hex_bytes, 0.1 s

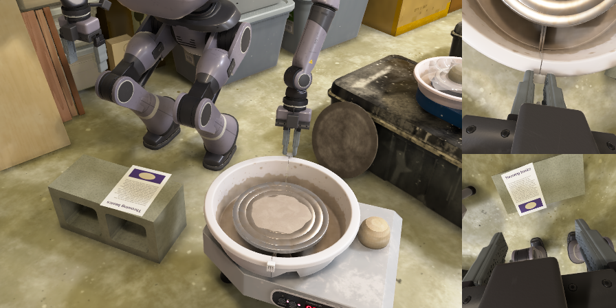R -382 570 1133, 0 100 0, -88 0 47, 94. L 169 819 1075, -6 95 -31, -98 0 21, 16. Camera 1216, 0 61 79, 100 0 0

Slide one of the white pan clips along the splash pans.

80080080080080080000080A8B180384880172EFF7
